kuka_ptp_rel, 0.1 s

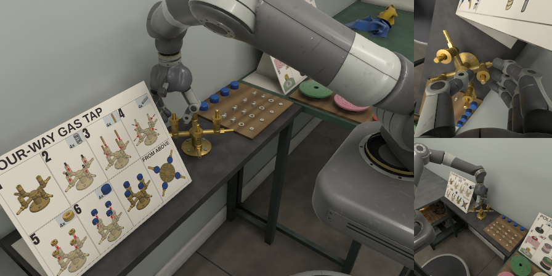R joints -44 56 -61 97 -104 -73 139, 632 25 117, 0 0 -100, 90 43 0, 37, tips 0 -31 176, 30 28 178, 0 29 178, -30 28 178. Torso joints 755. Base. Camera 8 666 727, 49 -62 -61, -79 -62 0

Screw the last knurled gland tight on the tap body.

PTP_REL {A1 0.65, A2 -0.26, A3 0.57, A4 -0.28, A5 -0.05, A6 -0.20, A7 -3.51}
GRIP(38.0)
